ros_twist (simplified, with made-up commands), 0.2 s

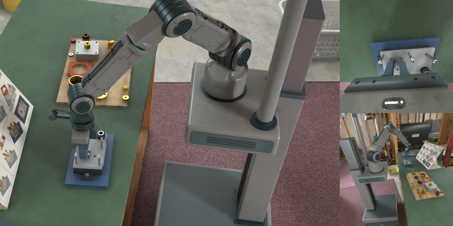R 478 332 66, 0 0 -100, 9 -100 0, 13. Base. Camera 194 1416 1286, 2 -73 -68, -99 -10 8

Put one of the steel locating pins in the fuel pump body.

twist: {linear: {x: -0.003, y: -0.003, z: 0.005}, angular: {x: 0.00, y: 0.00, z: 0.00}}
gripper: {position: 0.018}
cmd_vel: {linear: {x: 0.000, y: 0.000}, angular: {z: 0.00}}
